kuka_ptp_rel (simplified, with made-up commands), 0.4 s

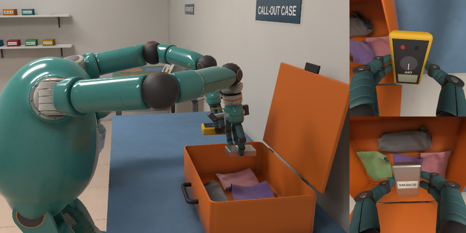R joints 99 60 -76 83 -87 84 135, 579 -223 991, 14 0 -99, -1 100 0, 51, tips 0 -35 145, 12 33 146, -12 33 146. L joints 110 35 -85 74 -86 77 144, 580 20 988, 20 -3 -98, 13 99 0, 64, tips 0 43 145, 12 -38 147, -12 -38 147. Torso joints 465. Base. Camera 212 -1337 1419, 14 95 -27, 99 -15 -1

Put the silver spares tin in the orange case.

R: PTP_REL {A1 -0.03, A2 0.05, A3 0.01, A4 0.02, A5 0.01, A6 -0.02, A7 -0.03}
R: GRIP(35.8)
L: PTP_REL {A1 0.02, A2 -0.06, A3 -0.01, A4 -0.04, A5 0.00, A6 0.02, A7 0.02}
L: GRIP(49.8)
SET_base({forward 0.0, left -50.6, turn_left 0.04})
